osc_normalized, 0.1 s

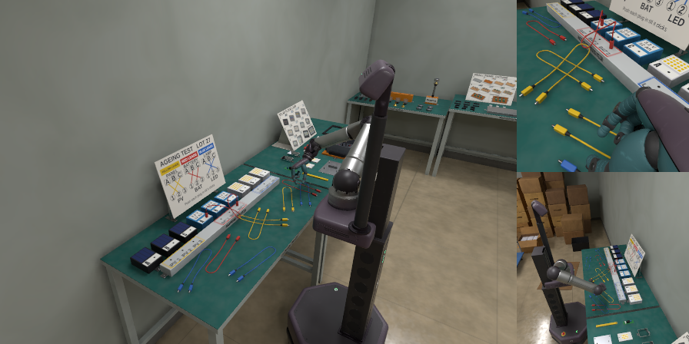R 366 -192 118, -33 42 -84, 77 63 1, 12, tips 15 28 124, 15 66 125, 7 44 74, -10 41 67, -21 39 59. Base. Camera -279 1302 1040, 46 -75 -47, -85 -52 0

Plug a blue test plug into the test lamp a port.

[-0.005, -0.011, -0.092, 0.013, -0.001, -0.021, 0.74, 0.000, 0.000, 0.000, 0.000, 0.000, 0.000, 0.000, 0.000, 0.000, 0.000, 0.000, 0.000, 0.000, 0.000, 0.000, 0.000, 0.000, 0.000]
